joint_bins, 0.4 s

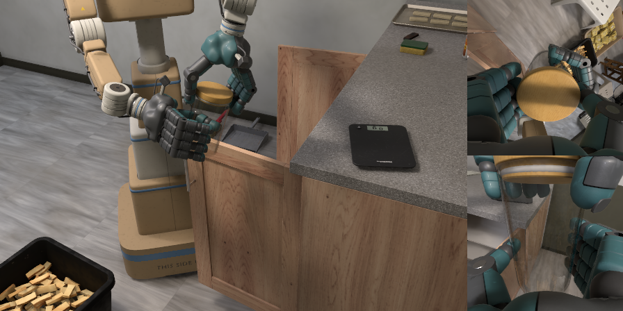R joints 43 -3 42 76 -50 -4, 719 111 500, 43 86 -29, 90 -40 14, 87, tips 0 -60 180, 43 53 184, 14 53 184, -14 53 184, -43 53 184. L joints 66 14 44 -146 104 -66, 707 141 602, 1 -30 -95, 19 -93 30, 92, tips 0 66 180, 43 -52 183, 14 -52 183, -14 -52 183, -43 -52 183. Torso joints 672. Camera 1915 -7 1243, -82 13 -56, 18 98 -4

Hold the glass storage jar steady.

128 128 128 128 128 128 118 128 128 128 128 128 128 128 128 128 128 128 128 128 128 128 129 128 129 129 130 129 192 128 142 128 128 113 128 128 112 127 128 113 128 128 113 128 128
